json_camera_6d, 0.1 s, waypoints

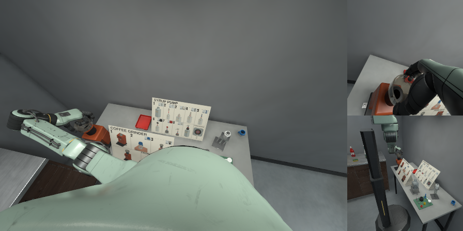R -546 52 759, 0 54 84, 61 -67 43, 84, tips 20 6 150, 31 108 150, 8 109 150, -13 48 76. Base. Head 12 57. Camera 961, 0 -54 -84
{"arm": {"position": [-0.546, 0.052, 0.759], "rotation": [-0.794, -0.511, 0.329, 0.608, -0.667, 0.432], "gripper": 0.084, "thumb": [0.020, 0.006, 0.150], "index": [0.031, 0.108, 0.150], "middle": [0.008, 0.109, 0.150], "ring": [-0.013, 0.048, 0.076]}, "base": [0.000, 0.000, 0.000], "head": [0.201, 1.000]}

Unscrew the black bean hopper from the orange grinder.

{"arm": {"position": [-0.546, 0.052, 0.758], "rotation": [-0.794, -0.511, 0.329, 0.608, -0.667, 0.431], "gripper": 0.069, "thumb": [0.021, 0.038, 0.147], "index": [0.030, 0.091, 0.150], "middle": [0.008, 0.092, 0.148], "ring": [-0.013, 0.049, 0.071]}, "base": [0.000, 0.000, 0.000], "head": [0.200, 0.998]}
